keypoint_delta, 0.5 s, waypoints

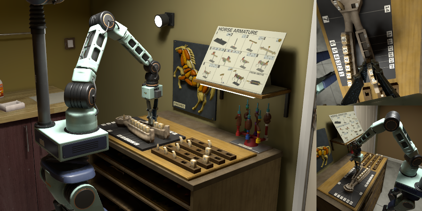R -25 660 2054, 1 100 1, 71 -2 70, 16. Base. Camera 767, 0 27 96, 100 -1 0

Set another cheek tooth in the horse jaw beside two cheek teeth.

R499508499514500513492500491 B500500500
